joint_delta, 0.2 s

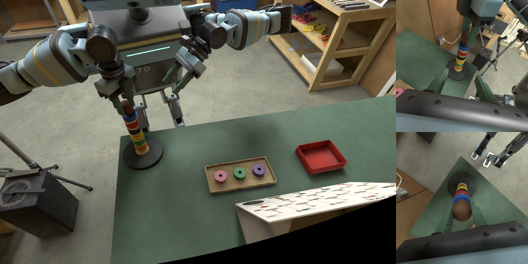R joints 132 36 -77 112 -71 105 -140, 421 -136 253, 0 0 -100, -65 76 0, 38. L joints 136 50 -88 131 -74 41 3, 392 25 271, 13 -78 -61, -99 -17 0, 62. Torso joints 386. Camera 992 -92 709, -63 21 -75, 36 93 -3

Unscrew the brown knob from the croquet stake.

R509501491500504494513490 L501500501500501501500500
